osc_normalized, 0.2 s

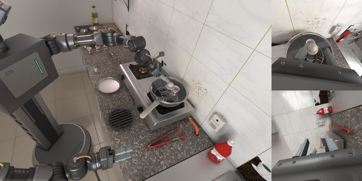R 778 -120 244, 77 64 -7, -4 -6 -100, 55. L 824 373 313, 79 18 -59, 26 -96 5, 58. Camera 862 -353 866, -22 68 -70, 93 36 6

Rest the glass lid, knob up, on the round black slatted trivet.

[0.000, 0.000, 0.000, 0.000, 0.000, 0.000, 0.00, 0.004, 0.055, -0.013, 0.051, 0.000, -0.004, -0.06]
